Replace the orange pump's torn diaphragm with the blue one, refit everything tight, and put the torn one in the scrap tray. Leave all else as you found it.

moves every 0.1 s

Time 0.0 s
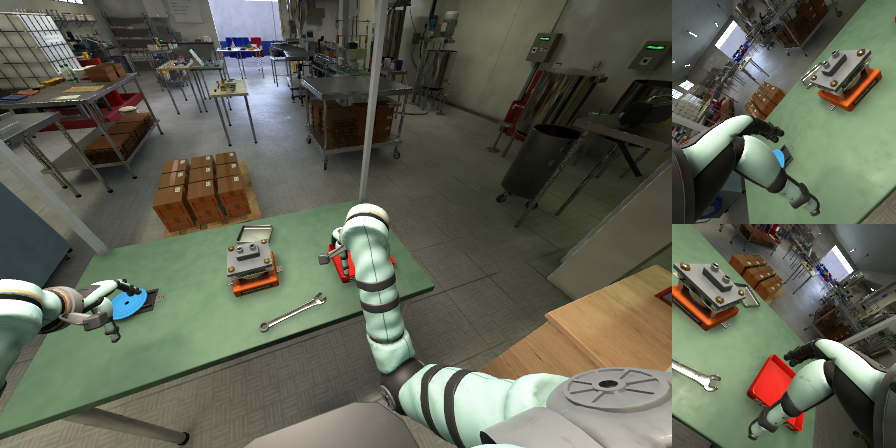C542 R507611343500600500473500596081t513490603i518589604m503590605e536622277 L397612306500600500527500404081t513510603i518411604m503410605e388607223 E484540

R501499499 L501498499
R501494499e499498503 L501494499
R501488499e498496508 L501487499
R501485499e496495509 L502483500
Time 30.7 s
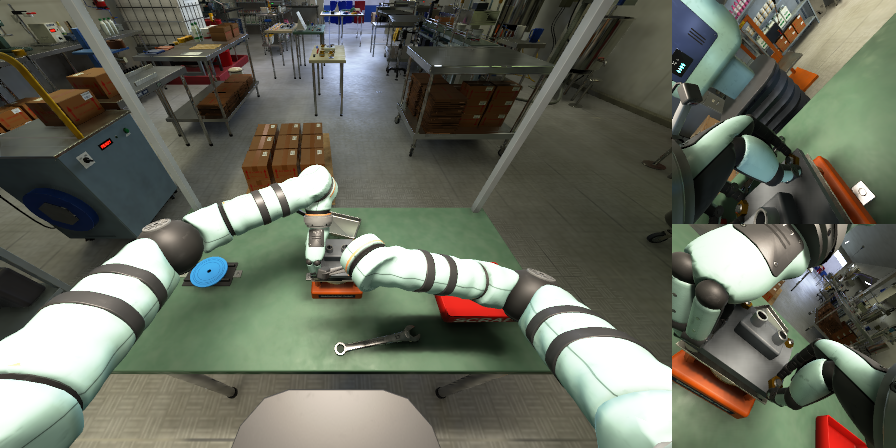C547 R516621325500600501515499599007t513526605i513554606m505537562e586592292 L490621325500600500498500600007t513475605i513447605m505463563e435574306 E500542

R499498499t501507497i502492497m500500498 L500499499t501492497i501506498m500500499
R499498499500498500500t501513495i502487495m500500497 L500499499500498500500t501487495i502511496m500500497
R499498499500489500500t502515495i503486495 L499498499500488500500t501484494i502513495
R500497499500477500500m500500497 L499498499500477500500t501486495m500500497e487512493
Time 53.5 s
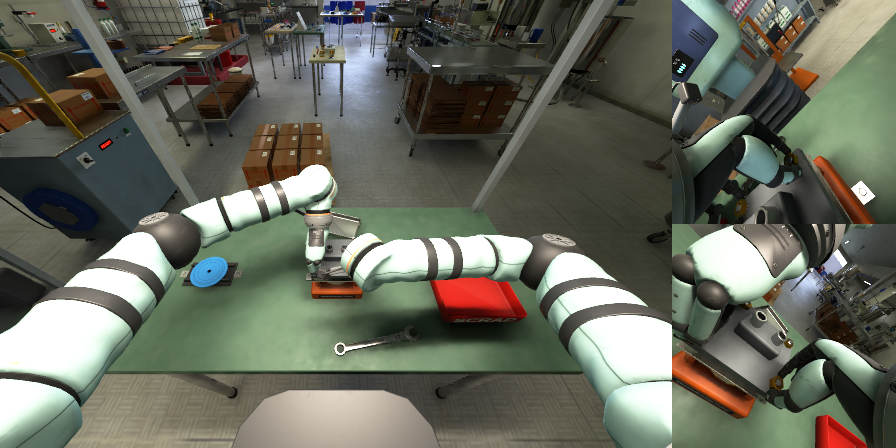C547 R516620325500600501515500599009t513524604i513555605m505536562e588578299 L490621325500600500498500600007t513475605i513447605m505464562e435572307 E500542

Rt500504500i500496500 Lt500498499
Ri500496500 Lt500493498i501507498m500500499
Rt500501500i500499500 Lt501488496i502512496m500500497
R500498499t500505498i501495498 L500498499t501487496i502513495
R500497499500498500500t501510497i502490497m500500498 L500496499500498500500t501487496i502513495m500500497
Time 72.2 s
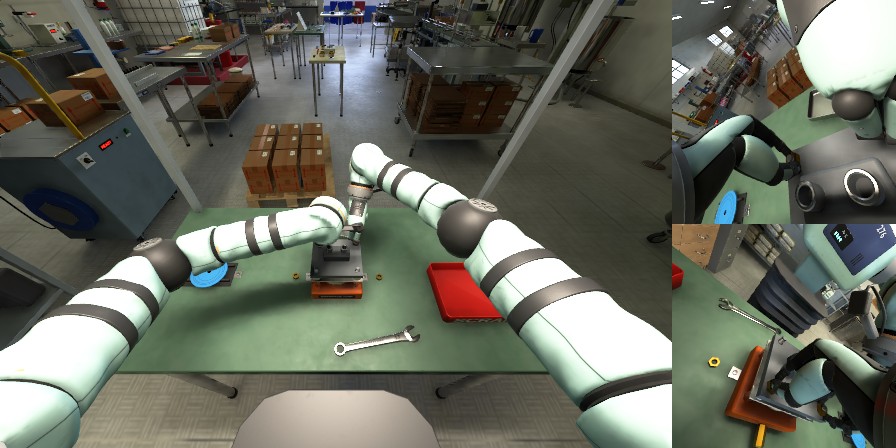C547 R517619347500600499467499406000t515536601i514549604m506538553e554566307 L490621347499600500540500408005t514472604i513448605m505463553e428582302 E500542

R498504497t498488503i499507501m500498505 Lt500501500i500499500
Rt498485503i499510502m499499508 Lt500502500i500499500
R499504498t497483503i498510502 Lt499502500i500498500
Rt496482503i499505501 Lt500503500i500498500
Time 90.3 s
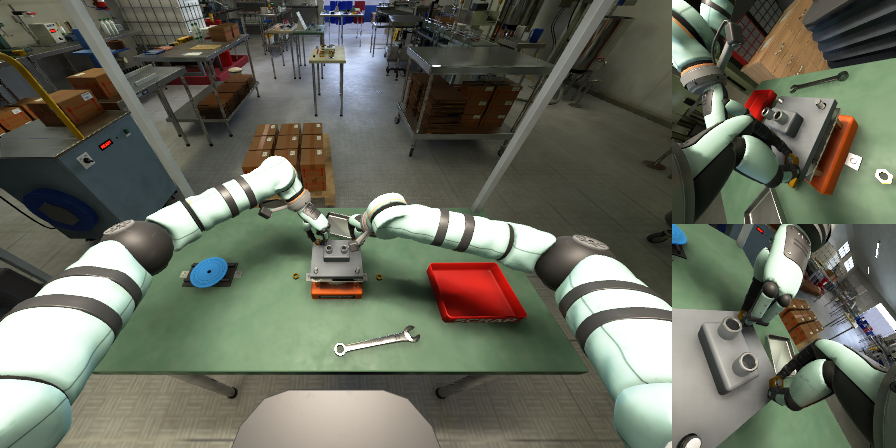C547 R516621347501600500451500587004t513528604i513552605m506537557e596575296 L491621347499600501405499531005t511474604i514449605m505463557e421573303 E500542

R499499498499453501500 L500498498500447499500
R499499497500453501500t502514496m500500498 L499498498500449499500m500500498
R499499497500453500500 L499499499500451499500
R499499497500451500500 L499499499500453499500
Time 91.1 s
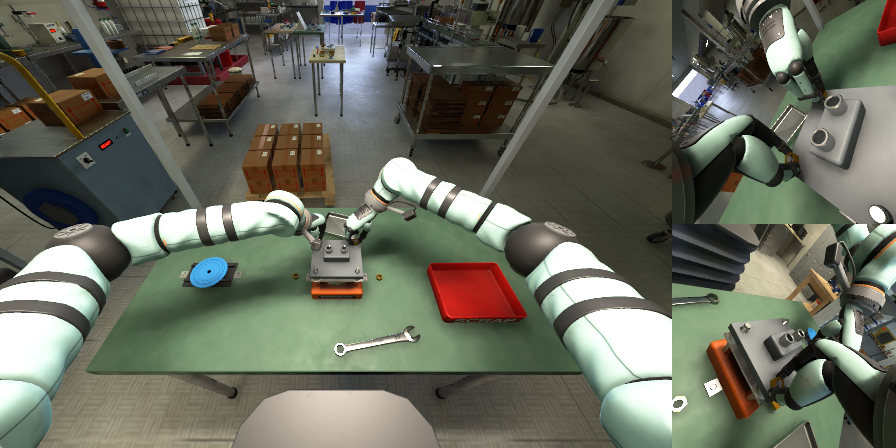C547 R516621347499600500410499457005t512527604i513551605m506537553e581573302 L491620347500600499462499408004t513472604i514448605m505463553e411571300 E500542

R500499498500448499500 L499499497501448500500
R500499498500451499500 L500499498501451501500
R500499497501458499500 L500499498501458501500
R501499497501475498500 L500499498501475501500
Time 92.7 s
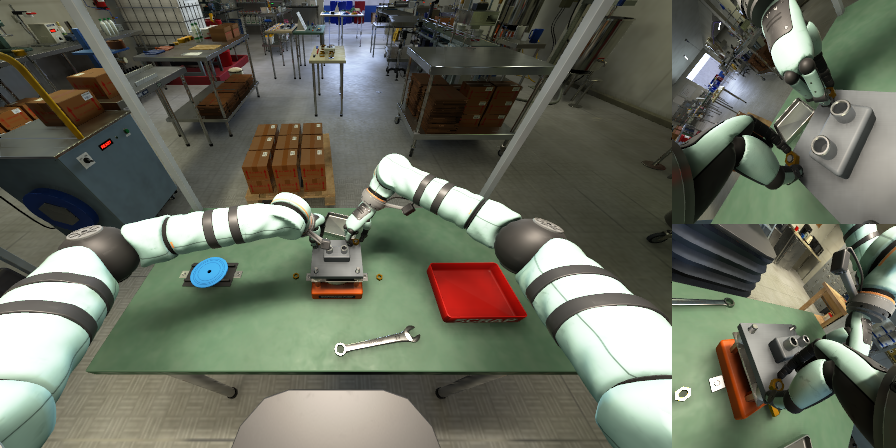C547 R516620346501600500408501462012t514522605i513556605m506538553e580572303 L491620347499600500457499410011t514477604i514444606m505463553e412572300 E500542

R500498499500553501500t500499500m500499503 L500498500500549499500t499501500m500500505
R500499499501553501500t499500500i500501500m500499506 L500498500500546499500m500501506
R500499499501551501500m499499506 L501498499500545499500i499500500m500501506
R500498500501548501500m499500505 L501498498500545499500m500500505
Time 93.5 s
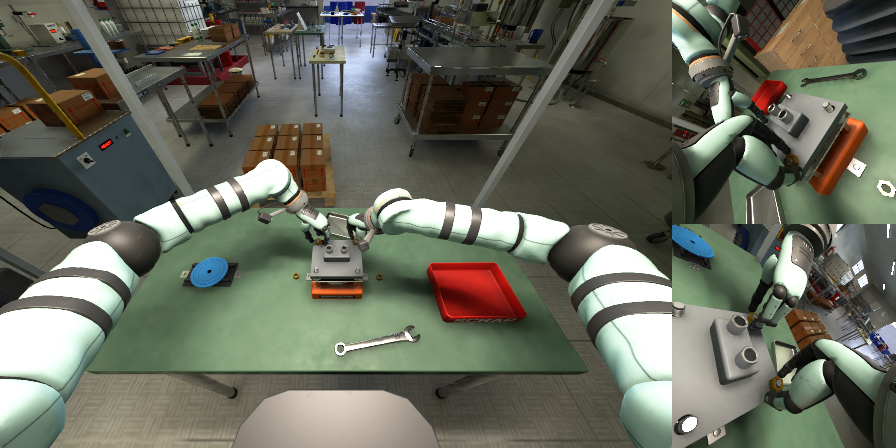C547 R517620347500600499455501589013t513521605i513557605m505536561e597570297 L491620347500600500407500536012t513478605i513443606m505464562e419572303 E500542

R500499499501552500500m500501501 L500499499501553500500t499500500
R500499498501552500500 L500499498501552500500
R500499498501548499500 L500498498501548501500
R500499498501541499500 L499499499501542501500
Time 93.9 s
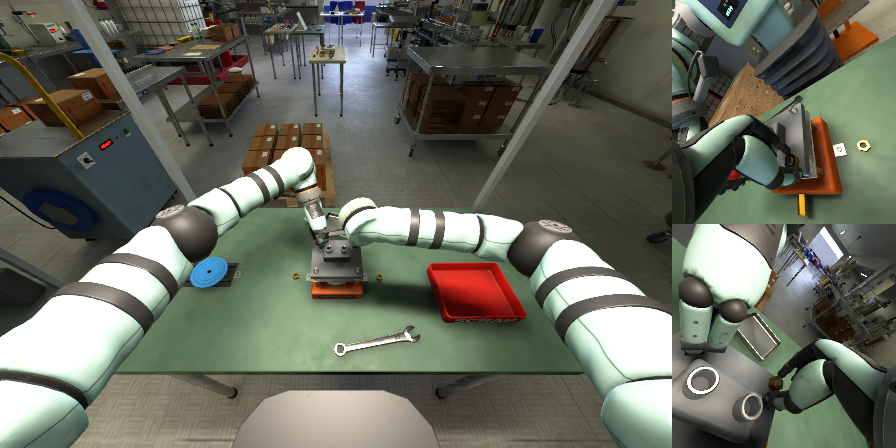C547 R517621347499600500528500596013t513521605i513557605m505537562e584573302 L491621347502600500457501590012t513478604i513443606m505464562e443569308 E500542

R500499498501525499500 L499499498500525501500
hold
L500498498501501502500
hold
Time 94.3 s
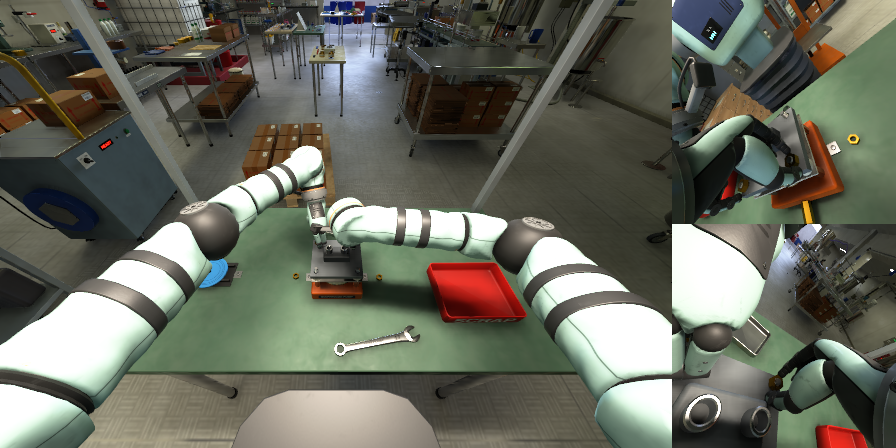C547 R517621347500600501542499591013t513521605i513557605m505537562e579573304 L491621347500600500470500595012t513478604i513443606m505464562e452567308 E500542

hold
R499499499t500503500i500498500 Lt500498500i500504499
Rt500506500i500496500 Lt500496500i500507499
Lt500496500i500506500
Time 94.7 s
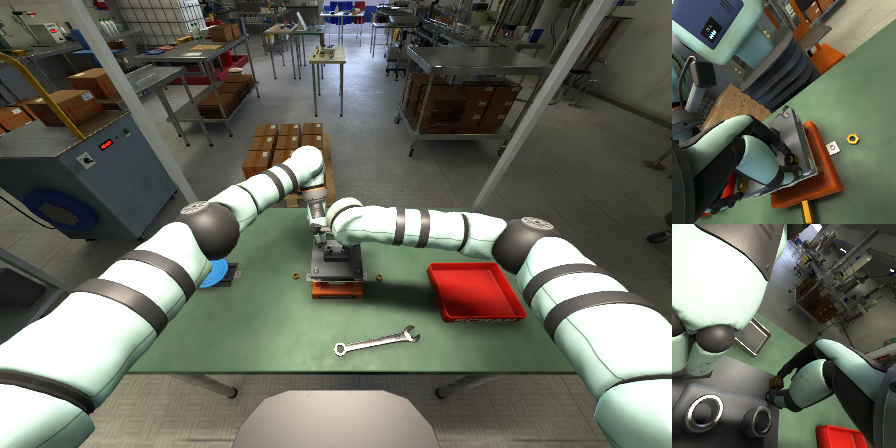C547 R517621347500600501542499591009t513525605i513555605m505537562e579573304 L491621347500600500470500595008t513476604i513447605m505464562e453567308 E500542

Rt500505500i500496500 Lt500496500
Rt500501500i500499500 Lt500499499i500502499
R500498499500498500500t501506498i501494498m500500499 L499498498500498500500t500493498i501508497m500500498
R500498499500488500500t501512496i502488496m500500497 L499498497500488500500t501487496i502513495m500500497
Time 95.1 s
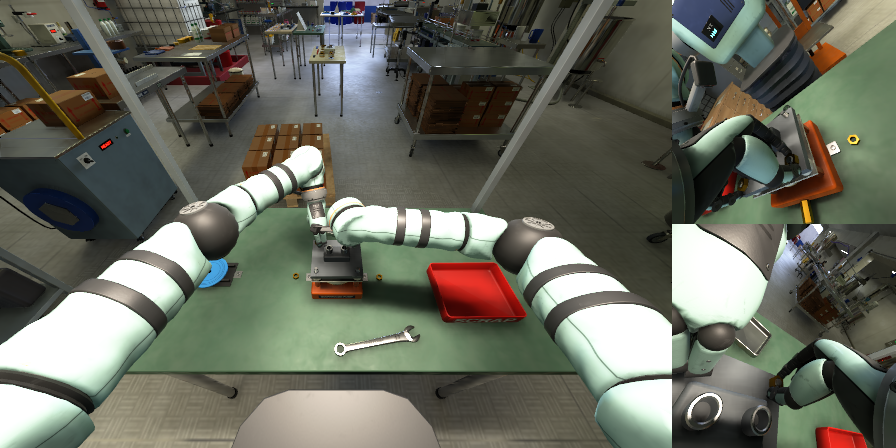C547 R516621347500600501538500593005t513527604i513553605m505537562e579573303 L491621347500600500466500594006t513474604i513449605m505464562e452567308 E500542

R500498499499476500500t501515495i502486495 L499498497500476500500t502486496i503515495
R499498499499463500500t501514495m500500497 L499498498500463500500t502485496m500500497e456516495
R500498499500453500500t501514495i502486495m500500497 L499498498500452500500t503485495m500500497
R500498499500449500500 L499498498500448499500
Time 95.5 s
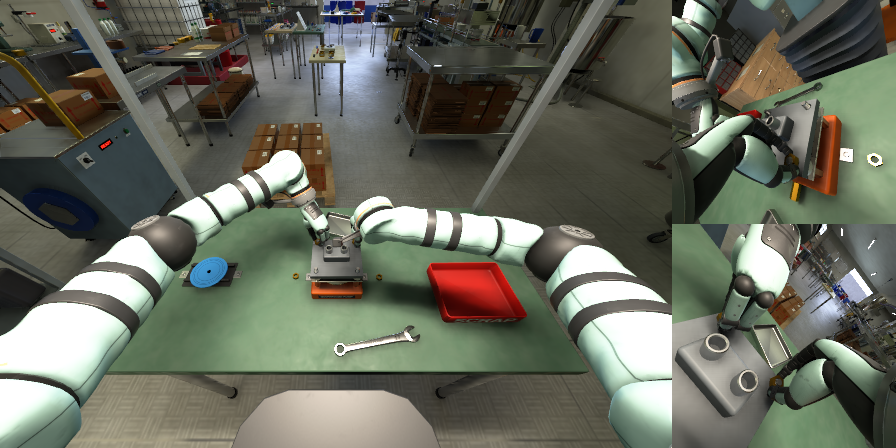C547 R516621347500600500478500598004t513528604i513552605m505537558e590573299 L491621347499600500418499558004t510474604i515450605m505463558e433573306 E500542

R499498500500449500500m500500497 L499498498501447499500t505485495m500500497
R499498499499451501500 L500498498501446500500
R499498498499453501500 L500498498500446499500
R499498498500455501500m500500498 L499498498500449498500m500500498
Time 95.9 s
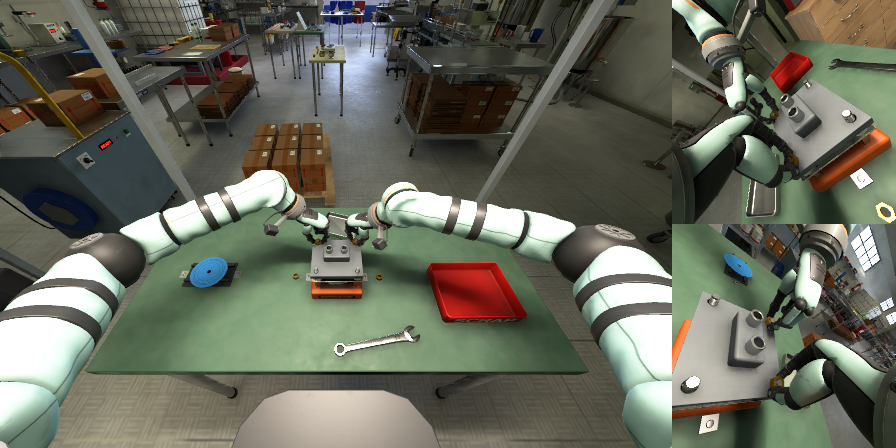C547 R516621347500600499418501558004t513528604i513552605m506537556e598569296 L491621347499600500402499480004t511473604i515449605m505463555e413575299 E500542

R498498497500455501500 L499498499500452499500
R498499497500452500500 L499498499500455500500
R499499497500448500500m500501498 L498498499501455500500t506487496i501515494m500499499
R499498497499446500500 L498498499501453500500
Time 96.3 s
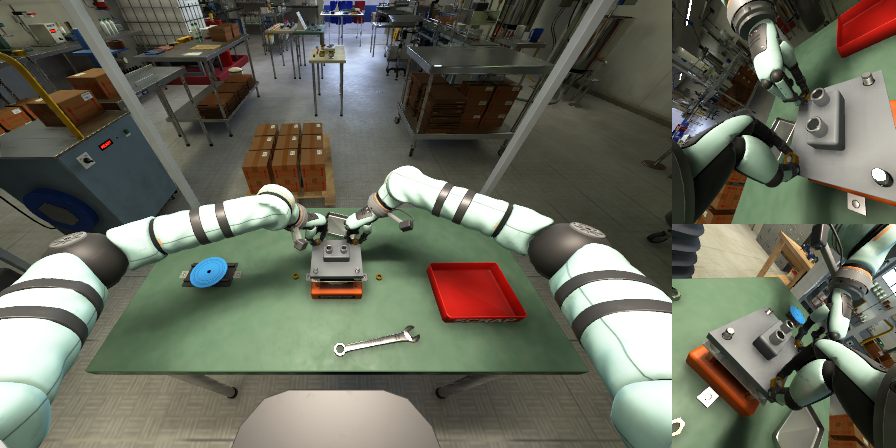C547 R516621347500600500401500487005t512528604i513552605m506538553e591571299 L490620347499600499438499422004t513473604i514448605m506463554e408573297 E500542

R499499497499446500500 L498498498501451500500
R500499497500446500500 L499498498501449500500
R500498497501447499500 L499498497501448500500
R500498498501451499500 L500498497501451500500t500487496m500500499
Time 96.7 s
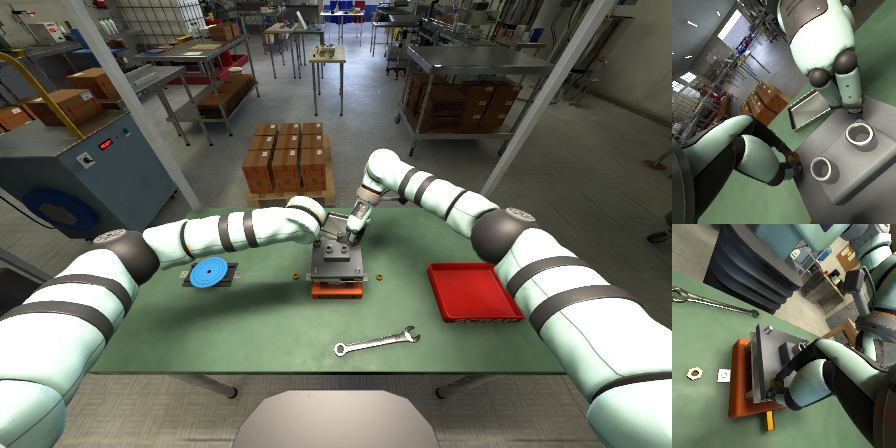C547 R516621347498600499440499420005t513527604i513551605m506538553e570570306 L490620347501600499510499400004t516473604i513449605m506462553e418576301 E500542

R500499497500458498500 L500499497501458501500
R500499497500474498500 L500498497501475501500
L500498498
R501498497501498498500 L500498498500498501500
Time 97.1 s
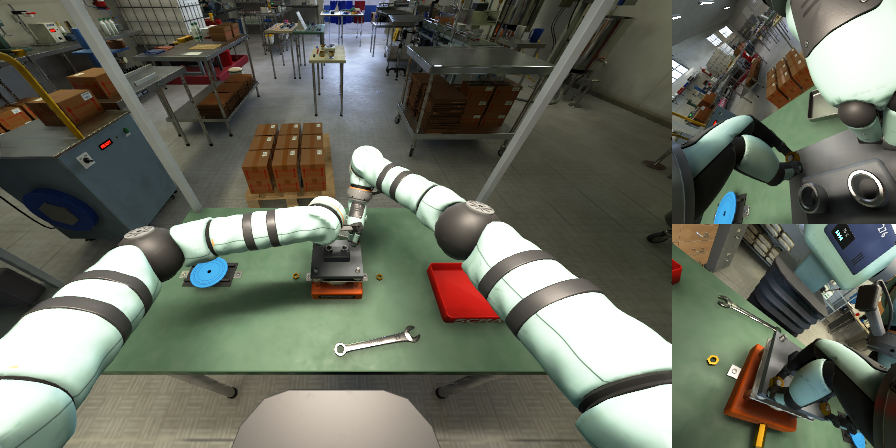C547 R516621347499600499467499405005t514527604i513551604m506538553e554567307 L490620347500600500539500408005t516473604i513449605m506463552e427577303 E500542

Lt499487496
hold
hold
Lt498487495
R501498496
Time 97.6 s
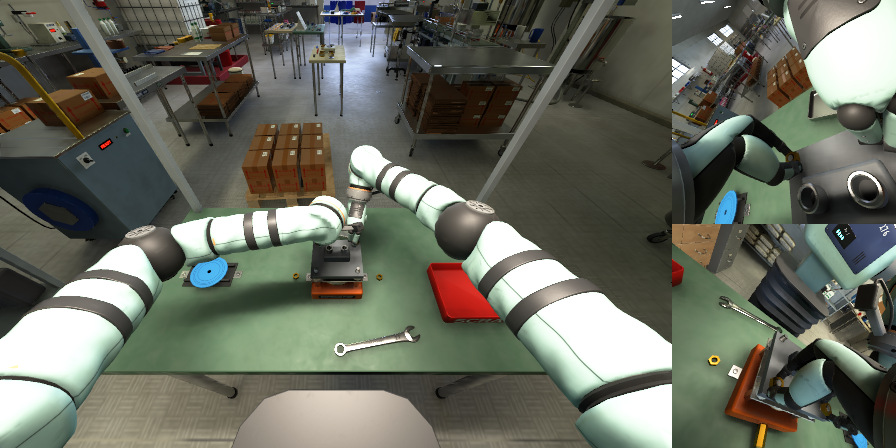C547 R516621347500600499468499405005t514527604i513551604m506538553e554567307 L490620347500600500540500408004t516473604i513449605m506463552e428576303 E500542

R502498496
hold
hold
Rt501512496i502491497 Lt498490497i502512496
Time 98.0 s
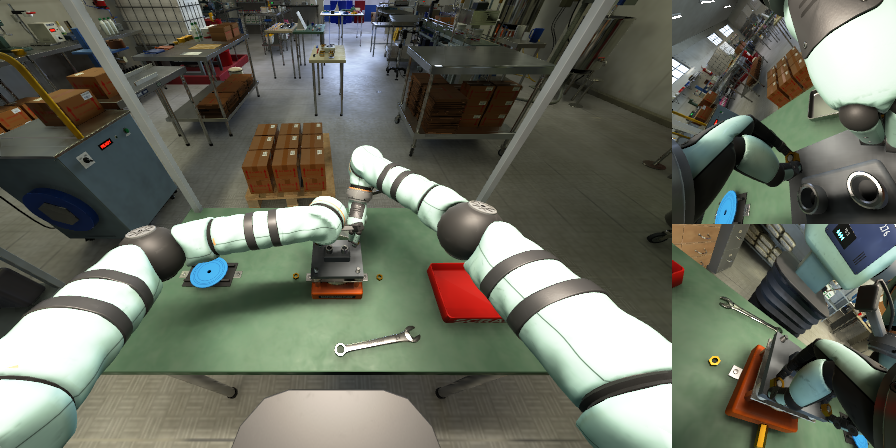C547 R517621346500600499468499405005t513527604i513551604m506538553e555567307 L491620347500600500540500408005t515473604i513449605m506463552e428576303 E500542

R501498496500502500500t500504499i500497499 L500498498500502500500t499497499i500504499
R501498496500512500500t500499500i500501500 L500498498500512500500t500501500i500499500
R501497497500524500500i500502500 L500497498500524500500t500501500i500499500
R500497497501538500500t501499500i500502500 L500497499500537500500t500502500i500499500
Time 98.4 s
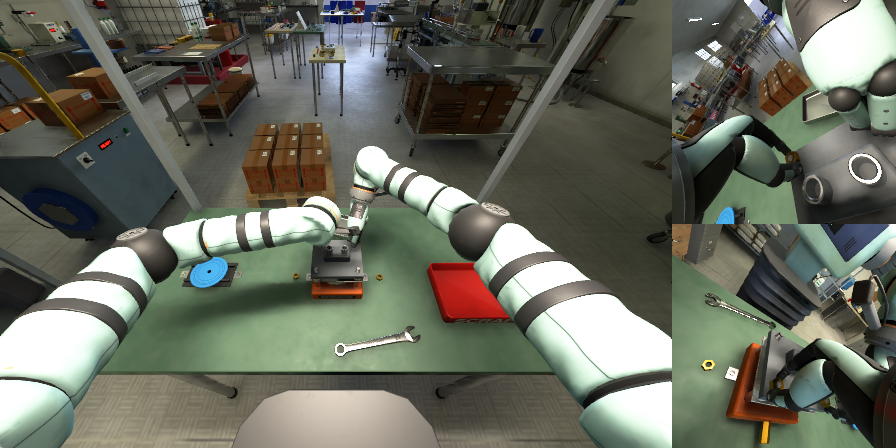C547 R517620346500600499451500413008t512524605i513552605m506538553e562568307 L491620347500600500522500402007t516474604i513446606m506463552e424577302 E500542

R500498497501548500500t501499500i500502500e554518490 L500497500500547500500t500502500i500499500
R501498497500552501500i500501500 L500497500500551500500t500502500i500499500
R500498498500554501500 L501497499500552499500
R500498498501554501500t501500499m500499501 L501498499500550499500i501500499
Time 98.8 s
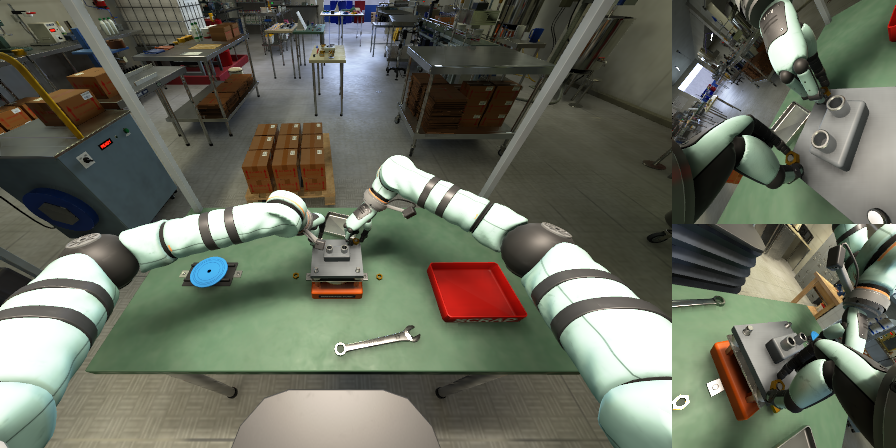C547 R516620346501600500404501472011t512523605i513554605m506538553e585574301 L491620347499600500449499414010t515476604i513445606m506463552e410575298 E500542

R500498499501553501500t500499500i499501501m500499504 L500498499500547499500i500500499
R500499500500551501500i500502501m500500505 L500498499499546499500
R500498500501548501500m500500504 L500498499499546499500i500501500
R500498500501545501500i500501500 L500498499500549499500
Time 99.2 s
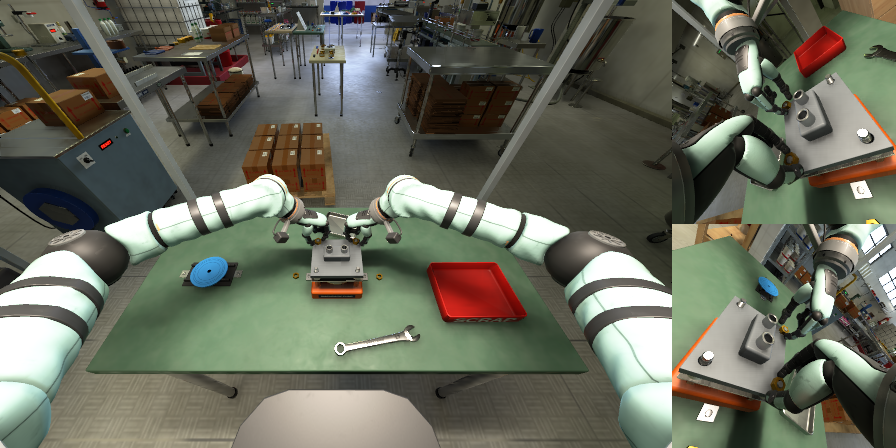C547 R517620346501600500412501547012t513522605i513556606m506537557e598572296 L491620347499600500405499468011t515477604i513444605m506463552e409572299 E500542

R500498500501544501500m500500502 L500498498500551499500t499500500i500499500m500500502
R501498500501547501500 L500499498500552499500i500499500m500501504
R501498500501549501500m500500502 L500499499500553500500t499501500m500501505
R500499499501551500500 L500499499500553500500t499501500m500500505
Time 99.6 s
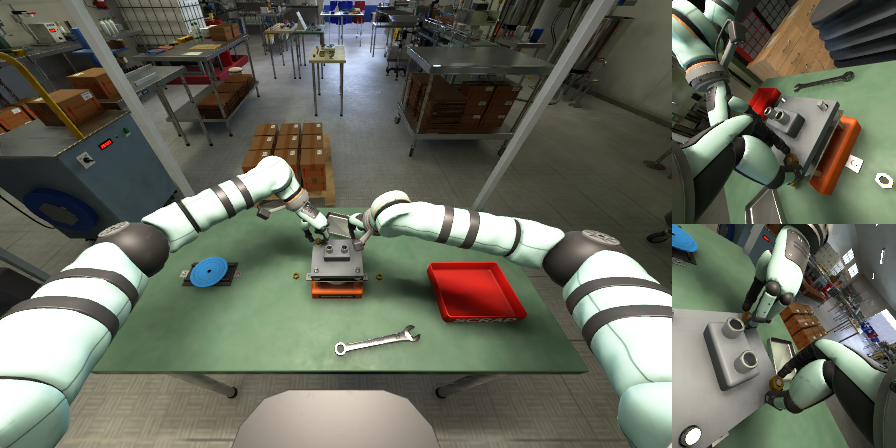C547 R517620347499600500464500593013t513522605i513557605m506537559e595573297 L490620347500600500411500545011t515477604i513443605m506464556e425573304 E500542

R500499498500552500500m500500502 L500499498501552500500t498501500m500500504
R500499498500549500500 L500499498501548500500m500500504
R500499498501542499500 L500499499501541501500
R500499498501525498500m499500501 L500499498501525502500
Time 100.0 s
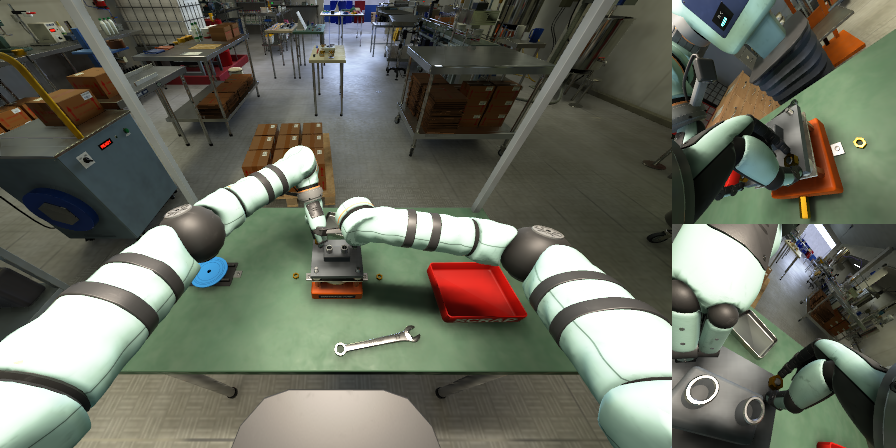C547 R517620346499600501535500594013t513522605i513557605m506537561e581575302 L491620347502600499463501593011t513477604i513443605m506464561e449568308 E500542

Lm500500501
Rm500500501 L499498498
R499499498499500500500
hold
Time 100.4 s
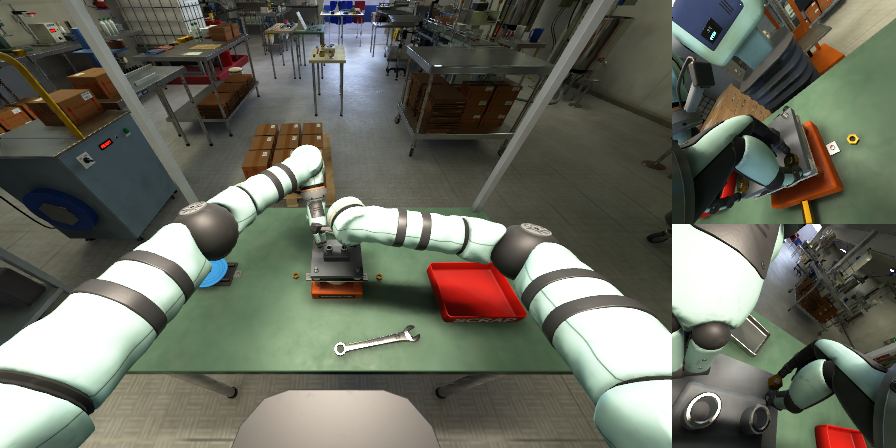C547 R517620346500600500542500591013t513522605i513557605m505537562e579575303 L491620347500600500470500595011t513477604i513443605m506464562e452567308 E500542

R500499499 L499498498500500500500
hold
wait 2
Lm500500501
R499499499
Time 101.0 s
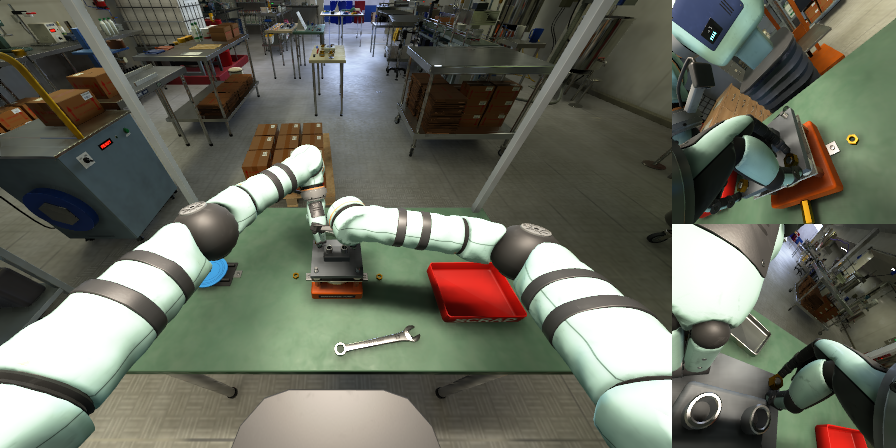C547 R517620346500600500542500591013t513522605i513557605m506537562e579575303 L490620347500600500470500595011t513477604i513443605m506464562e452567308 E500542

R499499500
R499498500
hold
hold
L500498497500491500500
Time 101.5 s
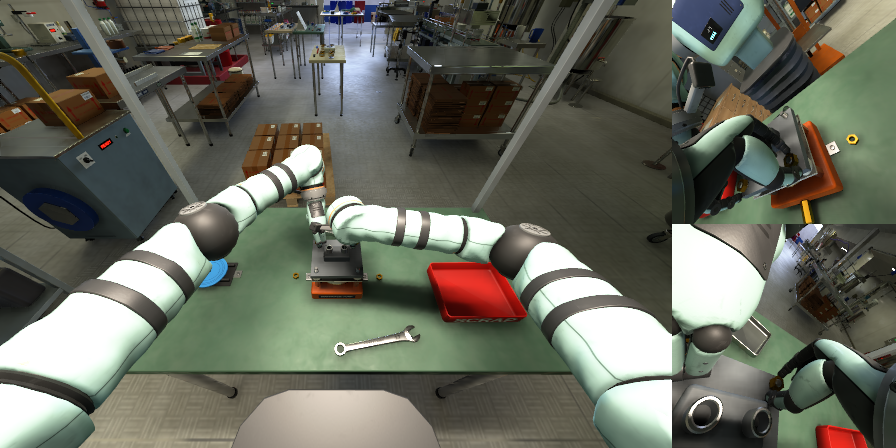C547 R516620347500600500542500591013t513522605i513557605m506537562e578575303 L490620347500600500470500595011t513477604i513443605m506464562e452567308 E500542

L500498497500483500500
L499498498500482500500
L499499498500484500500
L500499498500491500500
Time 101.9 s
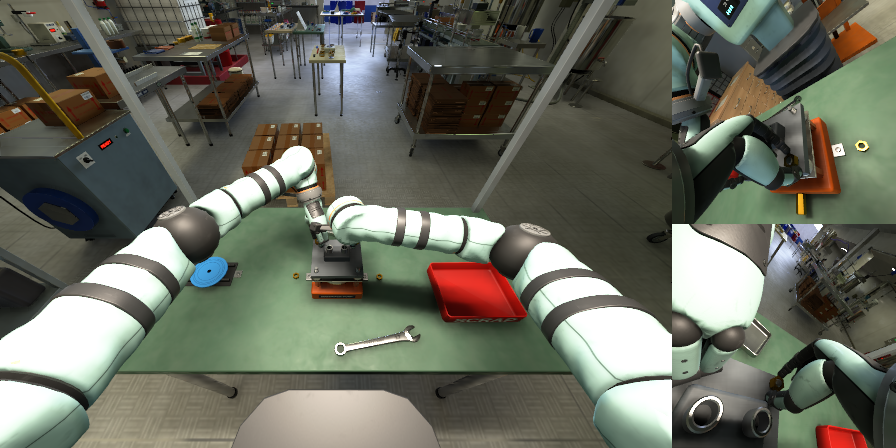C547 R516620347500600500542500591013t513522605i513557605m506537562e579575303 L491620347500600500447500585011t513477604i513443605m506464562e443570307 E500542

L500499498500497499500
hold
hold
hold
R500499498t500503500i500497500 Lt500499500i500502500
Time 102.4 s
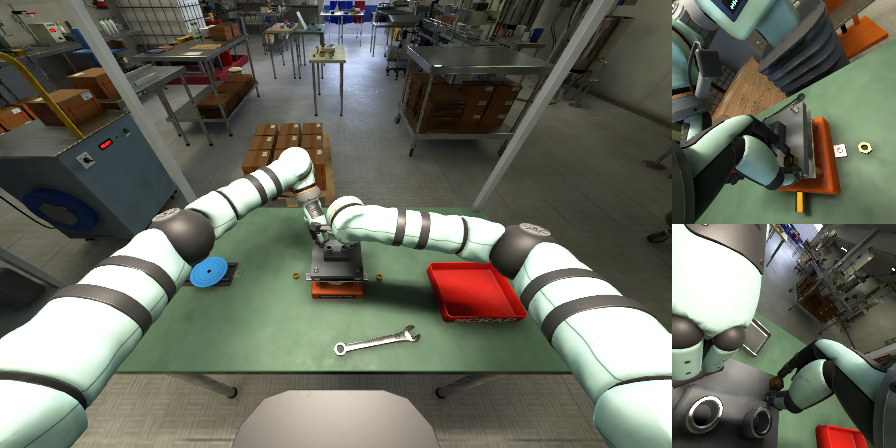C547 R516620347500600500542500591012t513522605i513557605m506537562e578575303 L491620347501600500445500583011t513477604i513443605m506464562e441570307 E500542

Rt500505500i500495500 Lt500496500i500504500
Rt500505500i500495500
Rt500501500i500498500 L500498499i500504500
Rt500504498i501495498m500499500 Lt500501500i500501500
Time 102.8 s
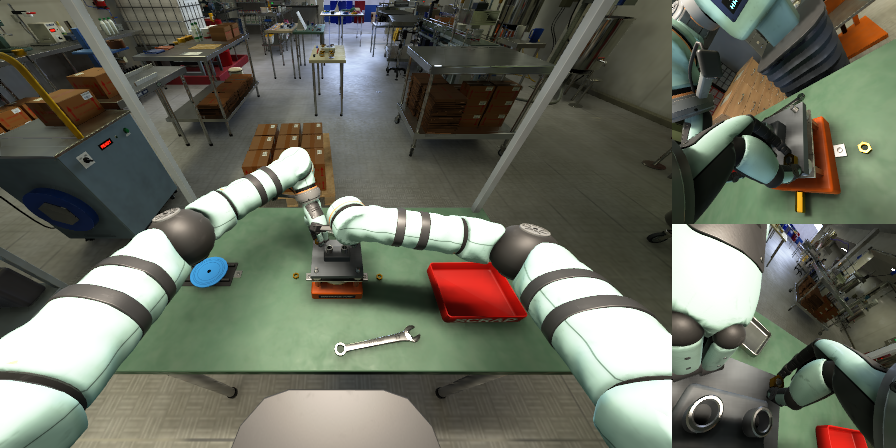C547 R517621346500600500542500591007t513526605i513554606m506537562e579575303 L491620347501600500445501583007t513475604i513447605m506464562e441570307 E500542

Rt501508497i502490496m500500497 Lt500496499i501505498m500500499
Rt501512496i502487495 L500497498t501491497i502510496m500500497
R500498498500498500500m500500497 L499496498500498500500t501488497i502512496
R500497498500488500500m500500497 L499496498500490500500m500500497
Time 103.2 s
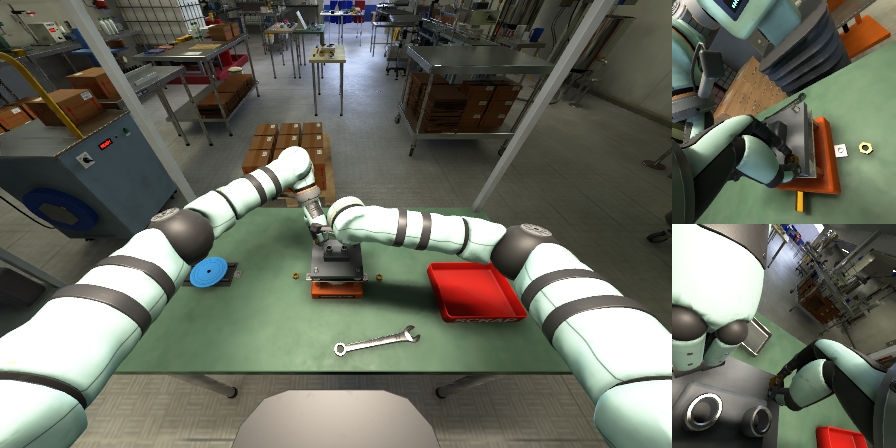C547 R517621346500600500538500593004t513528604i513552605m506537559e579575302 L491620347500600500442501581005t513473604i513448605m506464560e441570307 E500542

R500497499500476500500 L500496498500479500500m500500497
R500497499500464500500m500500497 L500497497500467500500e465505494
R500498499500454500500 L500497498500457500500t501488496i501512496m500500497
R500498499500449500500 L500497498500453500500
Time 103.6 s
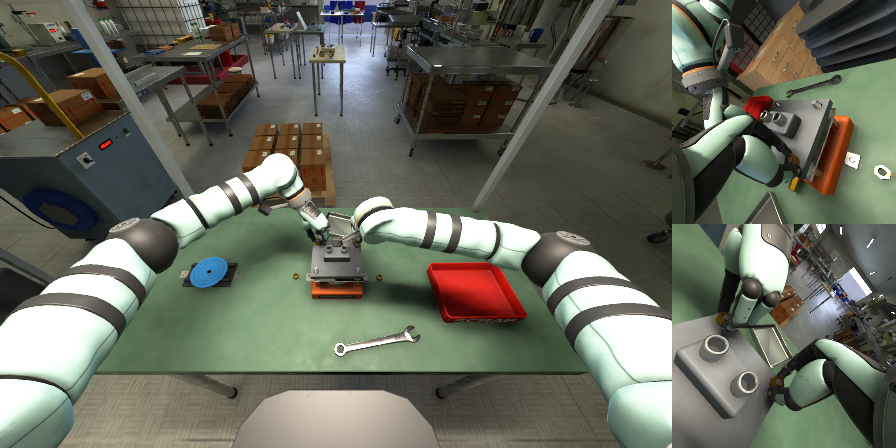C547 R517621347500600500479500598004t513528604i513552605m506537556e590576298 L491620347499600500408499539005t512474604i513449605m506464556e426573304 E500542

R500498499500448500500m500500498 L500497498500452500500
R499498499499450501500 L500497499500452500500t503488496m500500498
R499498498499453501500 L500497499501452499500
R499498497500454501500m500501498 L499497499501454499500
